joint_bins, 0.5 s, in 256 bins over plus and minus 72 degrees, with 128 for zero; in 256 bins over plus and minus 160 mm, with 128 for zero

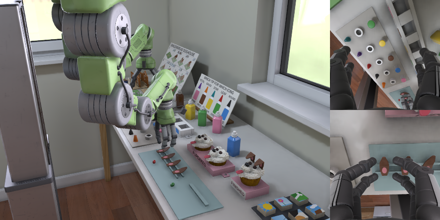R joints -52 3 46 48 139 120 -78, 367 170 46, 0 -1 -100, -1 -100 1, 30, tips 18 -23 146, 18 23 147, -18 23 146, -18 -23 146. L joints 46 2 68 39 126 140 -130, 415 539 167, 0 0 -100, 86 -50 0, 126, tips 18 74 147, 18 -74 147, -18 -74 147, -18 74 147. Torso joints 787. Base. Camera -33 -890 639, 33 87 -37, 93 -36 -2

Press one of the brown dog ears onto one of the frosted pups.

128 128 127 128 129 126 129 61 128 128 128 128 128 128 128 128 128 128 128 128 128 128 128 128 128 128 128 255 128 128 128 128 128 128 128 128 128 128 128 128 128 128 128 128
